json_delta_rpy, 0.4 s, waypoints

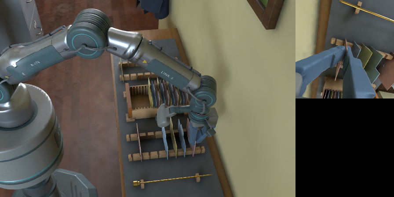R 649 -275 89, -2 0 -100, -99 13 2, 1. Base. Camera 305 -898 1041, 18 66 -73, 97 -26 1

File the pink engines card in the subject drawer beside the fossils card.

{"arm": {"position": {"x": -0.3, "y": 0.4, "z": 28.3}, "grip": 0.00}}
